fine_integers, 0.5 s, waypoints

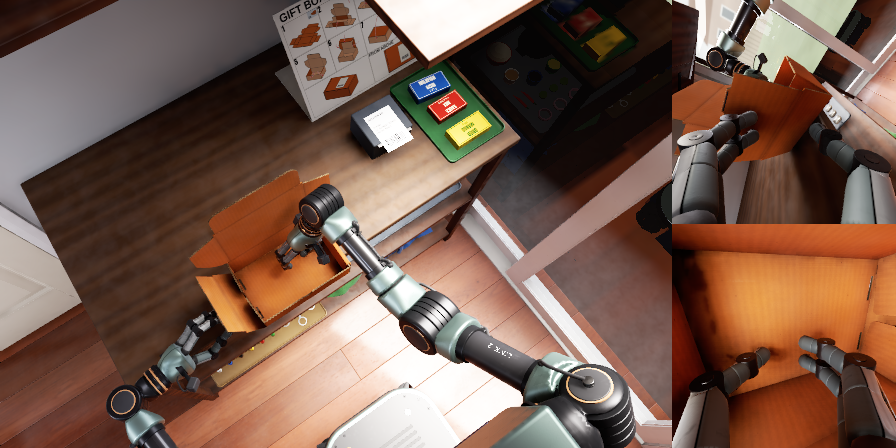R 624 -31 886, 0 34 -94, 0 94 34, 31, tips 0 -24 144, 12 24 146, -12 24 146. L 565 198 937, 17 -98 -14, -40 6 -92, 56, tips 0 37 145, 12 -37 147, -12 -36 147. Base. Camera 278 94 2089, 28 -20 -94, -56 -83 1
62377,-3089,88617,13,30916,5347,3075,0,-2389,14429,1152,2407,14635,-1152,2386,14643,56525,19820,93681,6293,-21772,19648,5601,0,3686,14518,1151,-3684,14672,-1151,-3567,14665,0,0,0

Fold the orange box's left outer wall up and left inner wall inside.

62294,-3201,87314,7,30978,5502,4791,0,-4087,14829,1152,2447,14679,-1151,2394,14638,59183,14973,95280,3246,-25734,17660,5733,0,3674,14530,1152,-3810,14626,-1152,-3594,14701,-9,12,-1
